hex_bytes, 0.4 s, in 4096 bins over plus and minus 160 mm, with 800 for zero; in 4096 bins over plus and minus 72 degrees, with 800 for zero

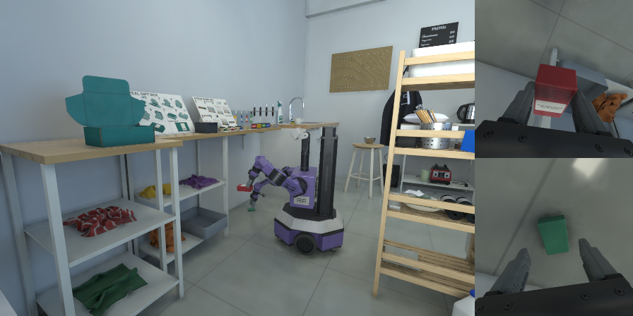R 151 917 2339, -28 96 -5, 16 0 -99, 75. L 89 512 1716, -38 91 15, -37 0 -93, 57. Base. Camera 975, 0 17 98, 100 0 0

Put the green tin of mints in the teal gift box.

85C80D98680080080033D8008008008008008007F9800800800
